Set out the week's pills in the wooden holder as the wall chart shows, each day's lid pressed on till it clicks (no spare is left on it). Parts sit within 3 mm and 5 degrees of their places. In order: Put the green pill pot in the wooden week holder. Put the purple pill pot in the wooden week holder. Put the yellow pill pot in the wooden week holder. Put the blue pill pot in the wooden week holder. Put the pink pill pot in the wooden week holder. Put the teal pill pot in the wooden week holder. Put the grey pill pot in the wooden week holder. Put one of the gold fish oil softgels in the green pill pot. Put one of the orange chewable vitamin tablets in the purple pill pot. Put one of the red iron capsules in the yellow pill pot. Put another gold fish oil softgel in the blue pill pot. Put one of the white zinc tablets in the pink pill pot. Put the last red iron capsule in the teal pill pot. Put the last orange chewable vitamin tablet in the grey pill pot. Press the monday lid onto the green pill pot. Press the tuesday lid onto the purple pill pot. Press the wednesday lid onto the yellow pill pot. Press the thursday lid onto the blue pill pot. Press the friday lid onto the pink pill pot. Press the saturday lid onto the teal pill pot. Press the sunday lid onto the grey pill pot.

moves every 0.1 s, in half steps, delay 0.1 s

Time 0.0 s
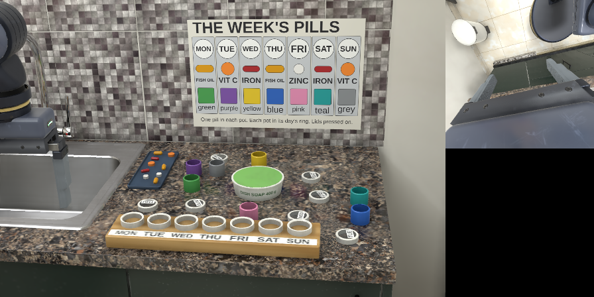C523 R426592443499600500401499510110e346559446

hold
B501497500
B502491499
R502500502 B504481497
R502500500 B506472495
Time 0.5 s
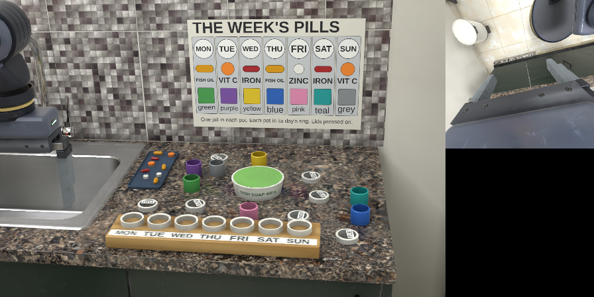C523 R428591443499600500401499511110e348559446

B508463494
B510455494
B511448493
B512442491
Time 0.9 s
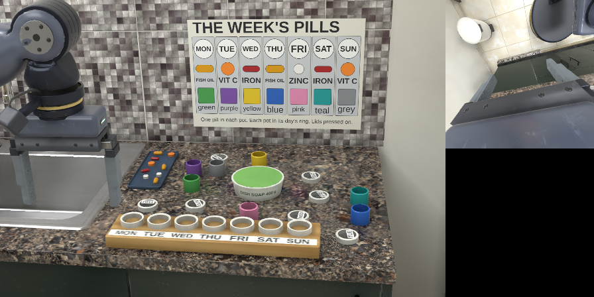C523 R446591443499600500401499512110e364559447

B513438491
B514435491
B514435490
B514433490
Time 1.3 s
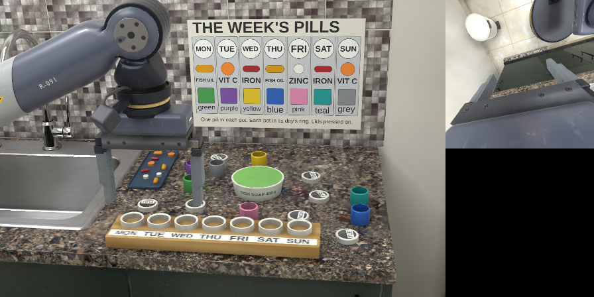C523 R478591441499600500401499516110e399559449

B514434490
B513437491
B512441491
B511446492
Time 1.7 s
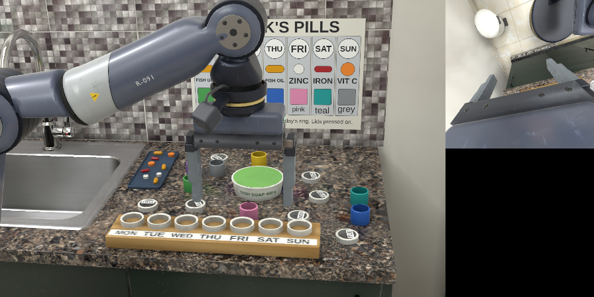C523 R503592439499600500402499518110e421559449

B510452493
B509459494
B507467495
B505476497
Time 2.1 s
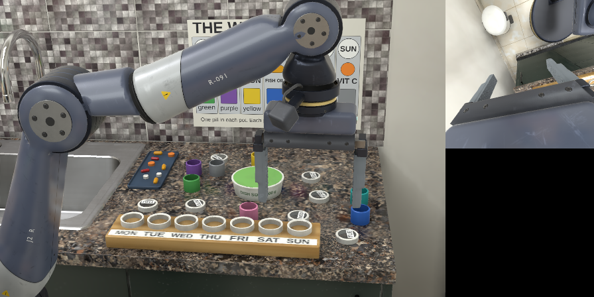C523 R524591437499600500402499520110e443559448

B503486498
hold
hold
hold
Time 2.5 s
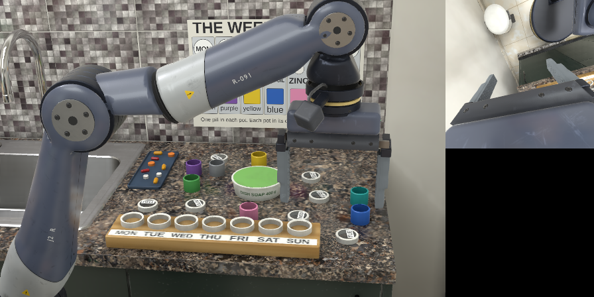C523 R529591436499600500402499521110e450559448

hold
hold
hold
R493500515500498500460
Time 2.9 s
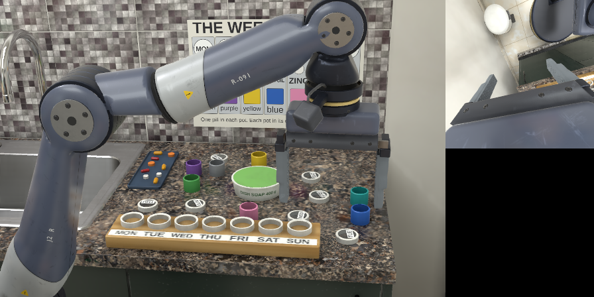C523 R529591436499600500402499521110e450559448

R487500532500494500460
R480500553500488500460
R477502569500486500460
R471502586500482500464
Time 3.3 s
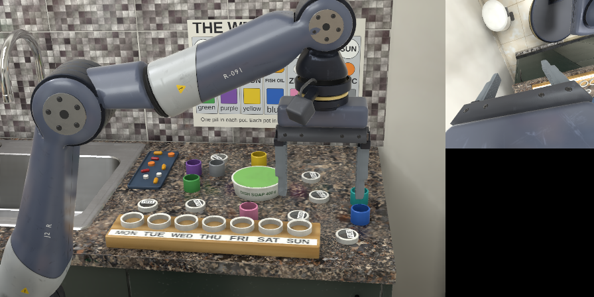C523 R526592445499600500401499515086e447558450

R466504597500478500500
R463508603500476500500
R463510603502474500500
R464512601502474500500
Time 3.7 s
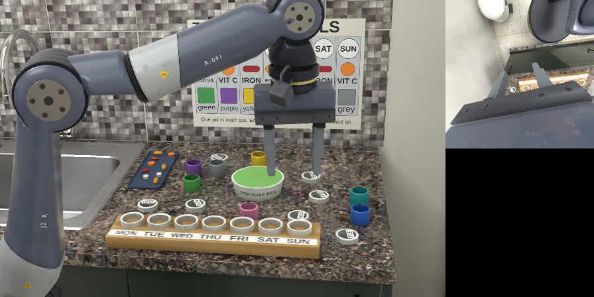C523 R518593466499600499400499498055e439555456

R466514601500474500500
R464514601500472500500
R464516601502472500500
R466518599502472500500
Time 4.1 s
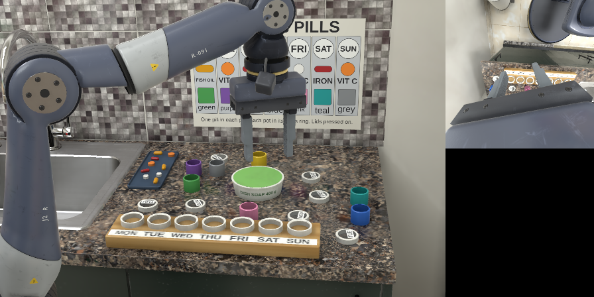C523 R511597488499600499403499477055e434554460

R466520601502470500500
R466522601502470500500
R464522601502470500500
R464524599502470500500
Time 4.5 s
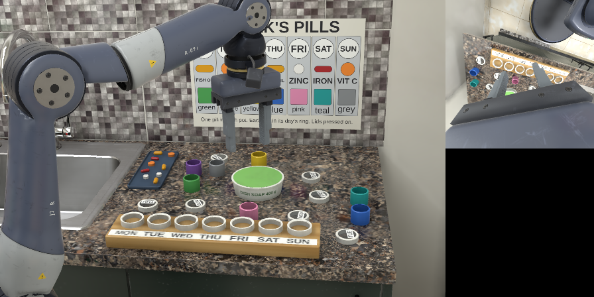C523 R503601510500600499410499456055e433554465

R466524599502470500500
R466526597502470500500
R466528597502470500500
R466530597500472500500
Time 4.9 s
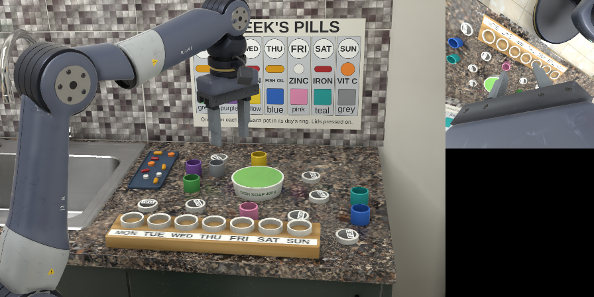C523 R495607532500600499423499436055e435556473

R466532597500472500500
R467534595502472500500
R467536593502472500500
R465540593502472500500
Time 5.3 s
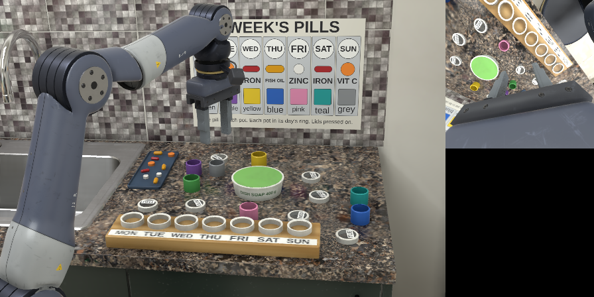C523 R488614553500600499439499421055e438560485

R466542591502472500500
R468544589502474500500
R468548589502476498500
R469554585502476498500
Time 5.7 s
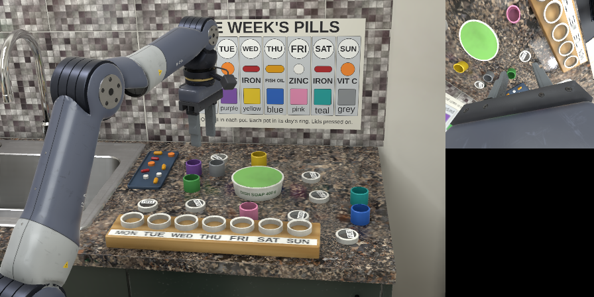C523 R481624574500600499456499410055e440568499

R472558580502476500500
R477556567500480500500
R481548551500484500500
R486538534502488500500
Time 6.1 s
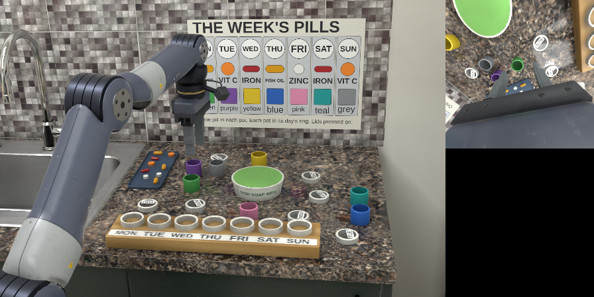C523 R475636590500600499472499404055e441578512

R494526519502494500500
R496514507
R498504502
hold
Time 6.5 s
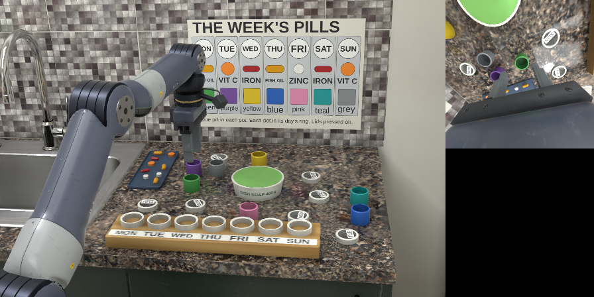C523 R473642594500600500476500403055e441583517

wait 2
R500498498
R498504498
R497516497
R495526497
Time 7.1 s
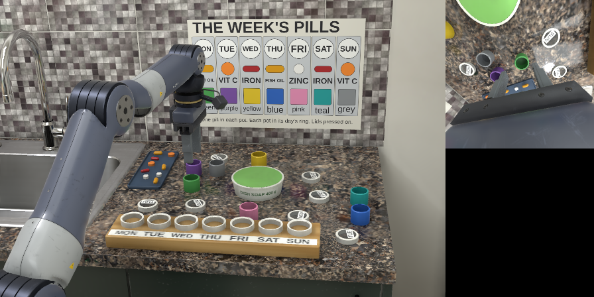C523 R473643594500600500476500403055e441583517

R495532497
R495538497
R495542495
R497542495
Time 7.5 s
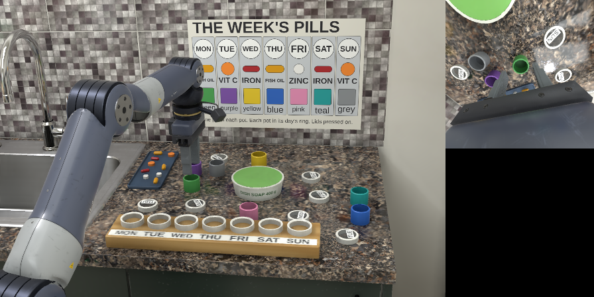C523 R472651594500600500476500403055e440582517

R498534498
R500526498
R500518498
R500510498
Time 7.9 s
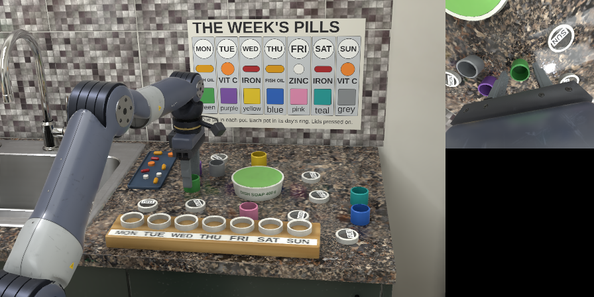C523 R472658594500600500476500403055e441583517

hold
hold
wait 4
R499496496
hold
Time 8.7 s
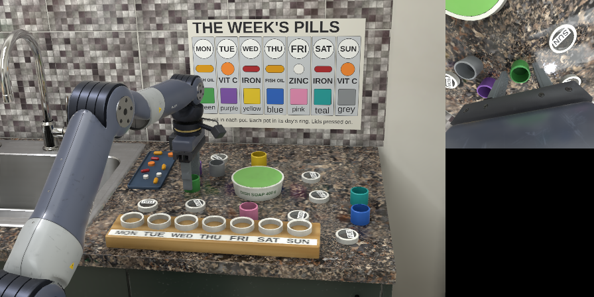C523 R472659594500600500476500403055e440583517

hold
hold
R500498498500500500474
hold
hold
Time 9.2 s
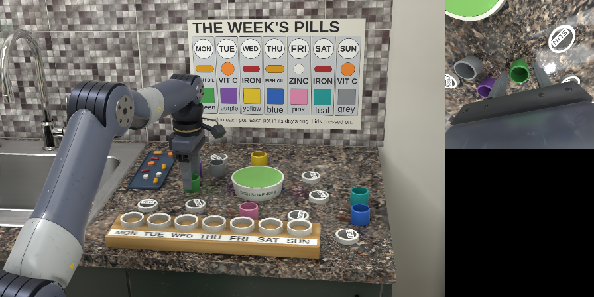C523 R472659594500600500476500403048e440583517

hold
hold
hold
R500490498
R498476498
